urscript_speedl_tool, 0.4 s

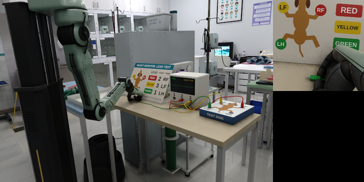R -50 436 1493, -23 86 46, 88 -2 48, 1, tips 22 40 129, 25 69 131, 7 52 89, -13 49 80. Base. Camera 436, -1 24 97, 100 6 0

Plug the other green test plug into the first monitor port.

speedl(in_tool([0.000, 0.000, 0.000, 0.00, 0.00, 0.00]), a=5)
rq_move(255)
set_thumb([0.006, 0.037, -0.021])
set_index([0.008, -0.037, -0.022])
set_middle([0.001, -0.001, -0.013])
set_ring([0.000, 0.000, -0.011])
set_base([0.000, 0.000, 0.000])
